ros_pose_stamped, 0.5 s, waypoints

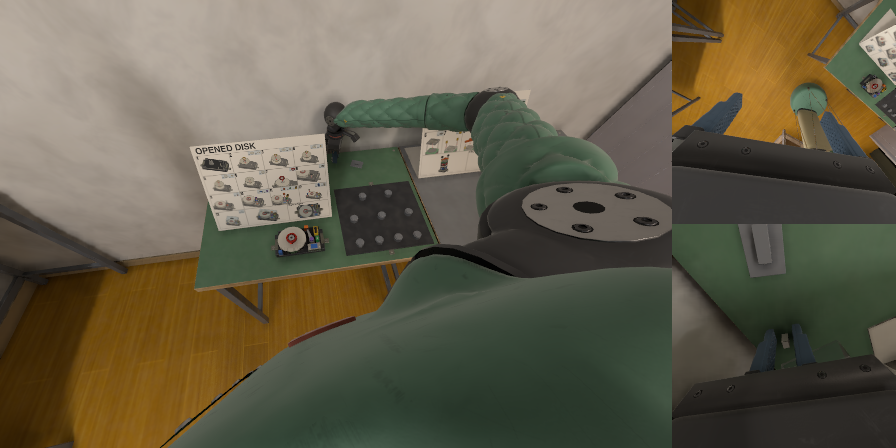R 813 -462 16, 0 0 -100, -76 65 0, 24. L 548 499 642, 0 0 -100, 0 -100 0, 110. Base. Head -32 58. Camera 121 -35 770, 45 -28 -85, -52 -85 0
right_pose: {position: {x: 0.8129, y: -0.4616, z: 0.0161}, orientation: {x: -0.417, y: 0.909, z: -0.001, w: 0.000}}
right_gripper: {position: 0.0237}
left_pose: {position: {x: 0.5483, y: 0.4989, z: 0.6421}, orientation: {x: 1.000, y: 0.000, z: -0.001, w: 0.000}}
left_gripper: {position: 0.1100}
base: {forward: 0.0000, left: 0.0000, turn_left: 0.000}
head: {pan: -0.551, tilt: 1.008}

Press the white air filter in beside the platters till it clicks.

right_pose: {position: {x: 0.8132, y: -0.4622, z: 0.0175}, orientation: {x: -0.417, y: 0.909, z: -0.001, w: 0.000}}
right_gripper: {position: 0.0000}
left_pose: {position: {x: 0.5481, y: 0.4981, z: 0.6428}, orientation: {x: 1.000, y: 0.000, z: -0.001, w: 0.000}}
base: {forward: 0.0000, left: 0.0001, turn_left: 0.000}
head: {pan: -0.548, tilt: 1.007}
